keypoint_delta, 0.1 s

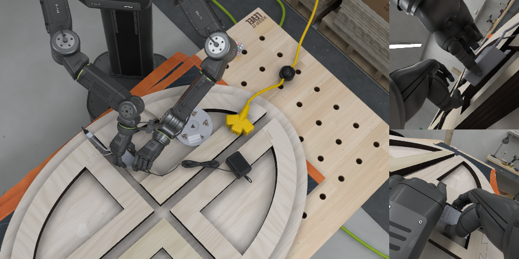R -126 1565 536, 24 94 -23, -68 -1 -74, 34, tips 9 15 104, 19 62 105, 5 62 105, -9 36 47, -18 35 42. L -85 1561 497, -24 70 -67, 56 66 50, 11, tips 14 -23 90, 14 -56 92, 6 -36 62, -9 -35 54, -18 -34 49. Camera 1643, 6 92 38, 100 -6 0

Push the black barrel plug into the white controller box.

R500500500490499489511499512t504533489i499483496m500484495r500500500l500500500 L512484509502503502497497498i499500500m500500501r500500500l500500500
